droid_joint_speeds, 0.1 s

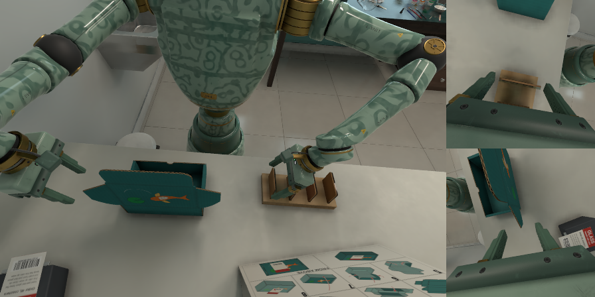R joints 84 16 -48 47 122 -140 -21, 611 -185 228, -12 21 -97, 98 18 -8, 60. L joints 99 70 -121 112 117 -50 -39, 410 273 78, 7 -47 -88, -99 -15 0, 102. Torso joints 345. Base. Camera 759 158 682, -57 -8 -82, -21 98 5

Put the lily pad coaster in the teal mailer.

[0.00, 0.00, 0.00, 0.00, 0.00, 0.00, 0.00, 0.46, -0.02, 0.00, 0.00, -0.02, 0.02, 0.00, -0.03, 0.31, 0.000, 0.000, 0.000, 0.00]
